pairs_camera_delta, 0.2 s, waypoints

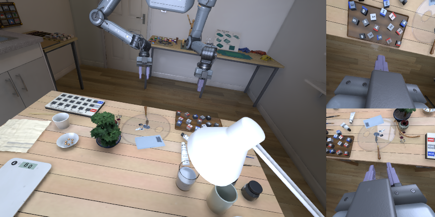R -122 -201 971, 0 100 -5, -98 -1 -20, 35. L 221 -120 934, -14 89 42, -99 -15 -2, 0. Base. Camera 616, 13 -79 -59

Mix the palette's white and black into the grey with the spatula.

R: position x=+0 y=+0 z=+1 rotation rx=+0.1 ry=+0.0 rz=+0.1 | L: position x=-1 y=+0 z=+1 rotation rx=+0.1 ry=+0.0 rz=+0.1 grip=+1 | base forward=+29 left=+33 turn_left=-1.7
